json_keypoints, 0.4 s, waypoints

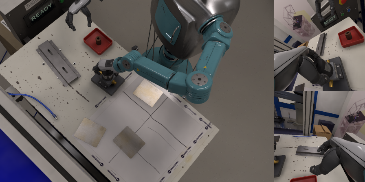R 529 -127 176, 9 46 -88, 98 -19 0, 56, tips 15 12 125, 21 82 126, 4 82 125. L 514 107 111, 0 0 -100, -78 63 1, 61, tips 15 -9 124, 21 -85 125, 4 -85 125. Base. Camera 732 593 1324, -23 -27 -94, -88 48 8
{"right": {"points": [518.5, -182.2, 281.8, 492.2, -119.3, 176.0, 566.4, -134.0, 175.9], "thumb": [14.7, 11.6, 124.6], "index": [21.3, 82.0, 126.0], "middle": [3.6, 82.3, 125.4]}, "left": {"points": [514.6, 106.7, 231.1, 482.8, 132.7, 111.3, 545.4, 81.7, 110.9], "thumb": [15.4, -8.8, 124.5], "index": [21.2, -84.6, 125.4], "middle": [3.8, -84.6, 125.4]}, "base": [0.0, 0.0, 0.000]}

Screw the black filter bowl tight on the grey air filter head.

{"right": {"points": [517.8, -182.1, 282.9, 491.7, -119.1, 177.1, 565.9, -133.7, 177.2], "thumb": [14.8, 11.7, 124.6], "index": [21.3, 82.2, 126.0], "middle": [3.6, 82.4, 125.3]}, "left": {"points": [515.4, 106.3, 232.4, 474.3, 104.3, 112.7, 555.1, 108.5, 112.2], "thumb": [15.3, -8.9, 124.5], "index": [21.4, -84.9, 125.4], "middle": [3.8, -85.3, 125.4]}, "base": [0.0, -0.2, 0.000]}
